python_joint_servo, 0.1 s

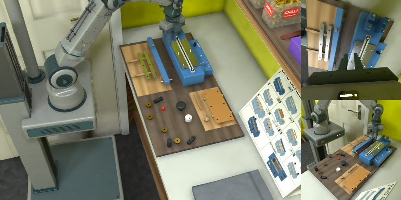R joints -12 34 17 93 -12 54 96, 560 218 138, 1 0 -100, 90 44 1, 19. Torso joints 467. Camera 217 -1179 1383, 11 64 -76, 98 -17 0
arm.servo_j([-0.206, 0.591, 0.291, 1.624, -0.204, 0.951, 1.683])
arm.gripper.move(0.019)
torso.move(0.467)

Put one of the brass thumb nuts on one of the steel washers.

arm.servo_j([-0.056, 0.512, 0.375, 1.808, -0.244, 0.859, 1.408])
